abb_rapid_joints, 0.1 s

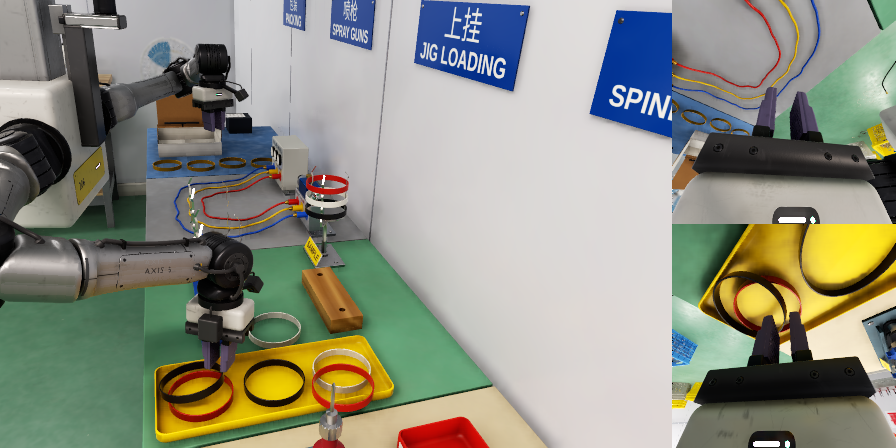R joints 109 80 -124 118 81 -80 -31, 390 -454 77, -4 -11 -99, 94 -35 0, 16. L joints 98 63 -71 135 112 -105 25, 340 260 289, 0 -1 -100, -77 -64 0, 20. Torso joints 318. Camera 447 -1135 623, 16 90 -41, 99 -15 6
T_ROB_R: MoveAbsJ [108.6,80.5,-124.1,118.0,81.4,-80.4,-31.3], vmax, fine, tool0;
T_ROB_R: g_MoveTo 16.3;
T_ROB_L: MoveAbsJ [98.2,62.9,-71.2,134.7,111.7,-105.1,25.2], vmax, fine, tool0;
T_ROB_L: g_MoveTo 20.3;
Set_torso [318.3];

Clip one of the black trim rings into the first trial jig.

T_ROB_R: MoveAbsJ [105.3,79.9,-125.1,116.8,79.3,-76.7,-31.0], vmax, fine, tool0;
